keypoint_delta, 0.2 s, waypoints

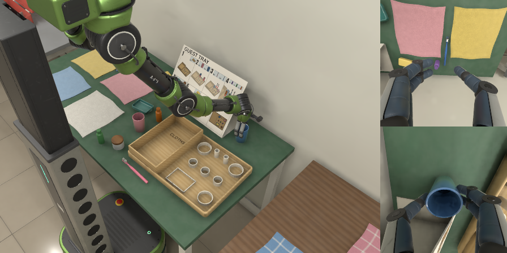R 249 1248 1176, 0 100 0, -46 0 -89, 49, tips 0 -34 145, 12 32 147, -12 33 147. L -378 1030 1723, 0 100 0, -66 0 75, 40, tips 0 29 146, 12 -28 146, -12 -28 146. Base. Camera 1312, 0 72 69, 100 0 0

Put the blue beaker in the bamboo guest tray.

R500499500493499487507499514t500512498i500489498m500489498 L500500500503500497497500503t500500500i500501500m500501500 B500500500
